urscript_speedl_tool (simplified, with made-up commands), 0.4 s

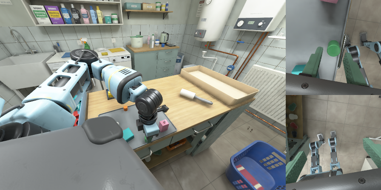R 328 129 -43, 0 100 0, 68 0 -73, 110. L 19 421 233, -1 100 -1, 30 -1 -95, 41. Base. Head 47 38. Camera 472, 0 62 79, 100 0 0

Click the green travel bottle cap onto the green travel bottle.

right: speedl(in_tool([0.000, 0.000, 0.000, 0.00, 0.00, 0.00]), a=5)
right: rq_move(0)
left: speedl(in_tool([0.004, -0.001, 0.059, -0.02, 0.01, 0.00]), a=5)
left: rq_move(161)
set_base([0.000, 0.000, 0.000])
set_head([0.00, 0.00])
